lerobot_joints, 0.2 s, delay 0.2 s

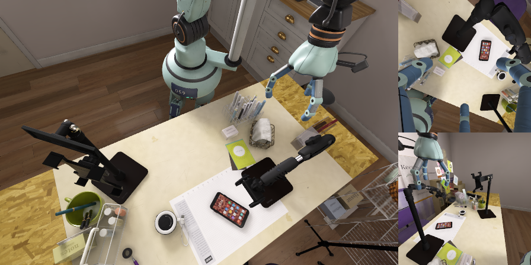R joints -54 11 85 -11 68 96, 339 394 462, 20 12 -97, 76 -65 8, 113, tips 0 -64 146, 56 32 146, -56 32 146. Torso joints 291. Camera 722 207 827, -50 -7 -87, -26 96 7
{"j1.pos": -53.6, "j2.pos": 10.8, "j3.pos": 85.1, "j4.pos": -11.4, "j5.pos": 68.1, "j6.pos": 96.1, "grip.pos": 79, "thumb_x.pos": 0.0, "thumb_y.pos": -64.5, "thumb_z.pos": 146.4, "index_x.pos": 55.6, "index_y.pos": 32.0, "index_z.pos": 146.5, "middle_x.pos": -55.5, "middle_y.pos": 32.0, "middle_z.pos": 146.4, "t1.pos": 291.0}

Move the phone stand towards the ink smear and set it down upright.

{"j1.pos": -56.6, "j2.pos": 26.6, "j3.pos": 58.7, "j4.pos": -15.1, "j5.pos": 79.9, "j6.pos": 102.3, "grip.pos": 79, "thumb_x.pos": 0.0, "thumb_y.pos": -64.9, "thumb_z.pos": 146.5, "index_x.pos": 56.0, "index_y.pos": 32.3, "index_z.pos": 146.5, "middle_x.pos": -54.9, "middle_y.pos": 32.1, "middle_z.pos": 146.5, "t1.pos": 291.0}
